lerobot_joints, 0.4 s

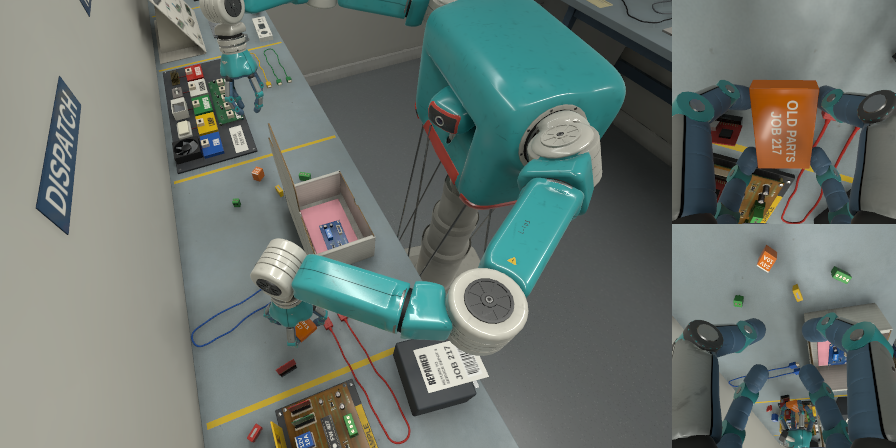R joints 96 42 -72 63 109 -89 -92, 571 -142 238, 0 25 -97, -70 69 18, 40, tips 0 -27 123, 27 0 123, 0 26 123, -27 0 123. L joints 68 60 -63 81 -95 87 -71, 535 359 76, 1 1 -100, -24 -97 -2, 58, tips 0 36 123, 36 0 123, 0 -36 123, -36 0 123. Torso joints 460. Base. Camera 474 634 761, -7 -58 -81, -98 19 -5
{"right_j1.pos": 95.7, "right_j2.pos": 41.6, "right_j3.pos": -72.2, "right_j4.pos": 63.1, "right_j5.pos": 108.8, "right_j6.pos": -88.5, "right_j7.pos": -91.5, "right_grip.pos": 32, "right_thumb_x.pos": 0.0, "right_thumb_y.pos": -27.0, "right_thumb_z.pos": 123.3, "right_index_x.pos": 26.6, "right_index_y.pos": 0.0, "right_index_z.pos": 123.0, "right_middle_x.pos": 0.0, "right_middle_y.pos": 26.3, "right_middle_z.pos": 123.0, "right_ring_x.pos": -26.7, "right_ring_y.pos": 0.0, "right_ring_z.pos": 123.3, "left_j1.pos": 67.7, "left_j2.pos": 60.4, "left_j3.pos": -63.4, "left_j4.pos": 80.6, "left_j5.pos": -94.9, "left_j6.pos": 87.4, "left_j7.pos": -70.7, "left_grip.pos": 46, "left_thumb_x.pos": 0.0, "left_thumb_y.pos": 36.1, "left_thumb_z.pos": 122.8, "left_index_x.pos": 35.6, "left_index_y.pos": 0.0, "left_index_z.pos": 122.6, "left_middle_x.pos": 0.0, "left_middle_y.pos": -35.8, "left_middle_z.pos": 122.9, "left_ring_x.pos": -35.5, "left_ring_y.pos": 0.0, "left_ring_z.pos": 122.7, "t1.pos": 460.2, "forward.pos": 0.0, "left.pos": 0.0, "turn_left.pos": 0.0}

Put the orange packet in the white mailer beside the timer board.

{"right_j1.pos": 95.7, "right_j2.pos": 41.6, "right_j3.pos": -72.2, "right_j4.pos": 63.1, "right_j5.pos": 108.8, "right_j6.pos": -88.5, "right_j7.pos": -91.6, "right_grip.pos": 32, "right_thumb_x.pos": 0.0, "right_thumb_y.pos": -27.3, "right_thumb_z.pos": 123.1, "right_index_x.pos": 27.0, "right_index_y.pos": 0.0, "right_index_z.pos": 123.1, "right_middle_x.pos": 0.0, "right_middle_y.pos": 26.2, "right_middle_z.pos": 122.9, "right_ring_x.pos": -26.8, "right_ring_y.pos": 0.0, "right_ring_z.pos": 123.2, "left_j1.pos": 61.6, "left_j2.pos": 77.5, "left_j3.pos": -59.1, "left_j4.pos": 106.6, "left_j5.pos": -90.0, "left_j6.pos": 86.2, "left_j7.pos": -66.0, "left_grip.pos": 35, "left_thumb_x.pos": 0.0, "left_thumb_y.pos": 28.8, "left_thumb_z.pos": 121.2, "left_index_x.pos": 24.9, "left_index_y.pos": 0.0, "left_index_z.pos": 120.1, "left_middle_x.pos": 0.0, "left_middle_y.pos": -23.9, "left_middle_z.pos": 120.2, "left_ring_x.pos": -23.5, "left_ring_y.pos": 0.0, "left_ring_z.pos": 120.0, "t1.pos": 460.2, "forward.pos": 0.0, "left.pos": 0.0, "turn_left.pos": 0.0}
